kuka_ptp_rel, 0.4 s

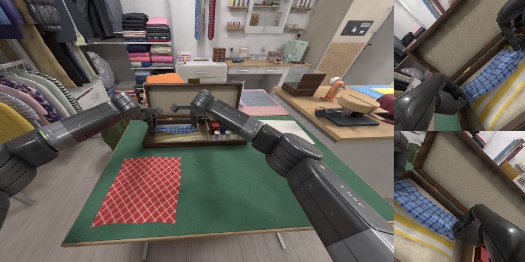R joints 90 11 -71 64 43 -70 46, 710 -22 867, 10 0 -99, 99 11 10, 0, tips 14 40 125, 24 48 125, 6 52 125, -10 43 56, -22 42 51. L joints 96 36 -84 79 57 -60 44, 696 185 867, 11 0 -99, -99 10 -11, 0, tips 15 -39 125, 23 -52 126, 2 -47 125, -10 -43 56, -22 -42 51. Torso joints 179. Base. Head -3 30. Camera 172 -4 1270, 77 -4 -64, -5 -100 1

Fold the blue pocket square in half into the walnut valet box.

R: PTP_REL {A1 -1.68, A2 1.09, A3 -0.10, A4 2.60, A5 0.21, A6 -1.30, A7 1.05}
R: GRIP(0.4)
L: PTP_REL {A1 -1.60, A2 1.54, A3 -0.28, A4 3.49, A5 -0.51, A6 -1.10, A7 1.93}
